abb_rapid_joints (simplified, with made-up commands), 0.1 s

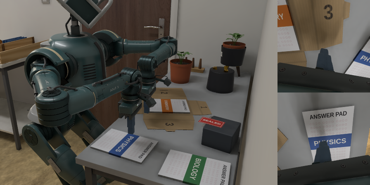R joints 90 49 -88 125 90 -92 72, 364 -163 60, 1 0 -100, 6 -100 0, 0. L joints 93 22 -91 115 -88 88 -83, 352 24 58, 1 -1 -100, 7 -100 1, 0. Torso joints 244. Base. Camera 729 -953 569, -36 85 -38, 92 39 1
T_ROB_R: MoveAbsJ [89.8,48.6,-87.8,124.6,90.5,-91.8,72.4], v10, fine, tool0;
T_ROB_R: g_MoveTo 0.0;
T_ROB_L: MoveAbsJ [92.8,21.9,-91.5,114.7,-88.3,88.0,-83.4], v10, fine, tool0;
T_ROB_L: g_MoveTo 0.0;
Set_torso [243.8];
Set_base [0.0,0.0,0.0];

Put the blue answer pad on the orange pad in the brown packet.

T_ROB_R: MoveAbsJ [89.4,59.7,-86.7,128.0,91.2,-92.5,68.2], v500, fine, tool0;
T_ROB_L: MoveAbsJ [92.6,12.6,-90.8,107.5,-88.2,88.0,-84.7], v400, fine, tool0;
T_ROB_L: g_MoveTo 0.3;
Set_base [-0.2,-0.1,0.0];
